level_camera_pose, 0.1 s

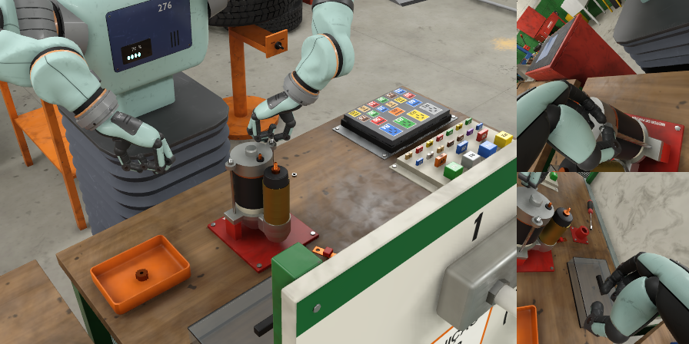R -187 543 727, 1 100 0, 98 -1 -20, 6, tips 14 26 91, 15 53 92, 5 36 62. L 3 617 912, 0 100 0, 100 0 5, 2, tips 16 -28 90, 15 -50 91, 6 -37 60. Base. Camera 795, -2 60 80, 100 3 0
R453636432501600500598499480006t500500500i500500500m500500500 L501654478500600500600500505002t500500500i500500500m500500500 B500500500

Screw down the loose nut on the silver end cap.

L501654477500600500600500506009t498504500i500495501m500500502
